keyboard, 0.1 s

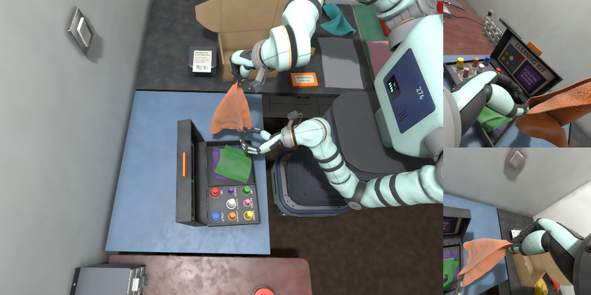R 56 508 404, 0 100 0, -68 0 74, 0, tips 14 36 105, 18 42 106, 4 38 106. L 90 687 329, -76 31 57, 49 -29 82, 24, tips 13 -21 105, 18 -58 106, 3 -58 105. Base. Camera 870, 2 92 39, 100 -2 0

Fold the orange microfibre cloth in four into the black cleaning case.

L> a2 f1 w2
